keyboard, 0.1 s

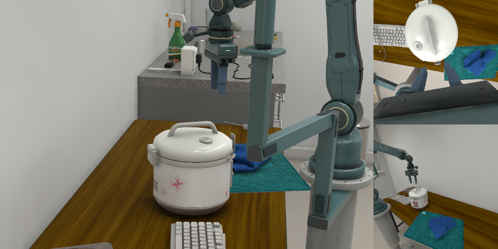R 92 359 1568, -1 100 0, -29 0 96, 44. Camera 1444, 1 28 96, 100 -2 0

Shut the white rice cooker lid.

-
